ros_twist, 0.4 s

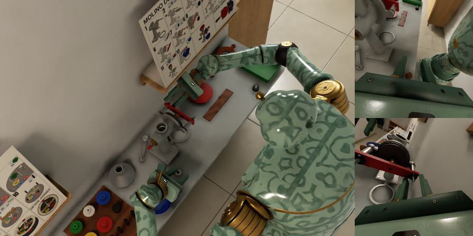R 574 -21 948, 20 95 -23, 76 0 65, 29. L 370 182 934, -1 -79 -61, -100 2 0, 37. Base. Camera -13 539 2315, 34 -34 -88, -79 -61 -7

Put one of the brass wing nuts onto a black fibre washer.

right_twist: {linear: {x: -0.001, y: -0.065, z: 0.002}, angular: {x: 0.00, y: 0.00, z: 0.00}}
right_gripper: {position: 0.029}
left_twist: {linear: {x: 0.000, y: 0.000, z: 0.000}, angular: {x: 0.00, y: 0.00, z: 0.00}}
left_gripper: {position: 0.037}
cmd_vel: {linear: {x: 0.000, y: 0.000}, angular: {z: 0.000}}
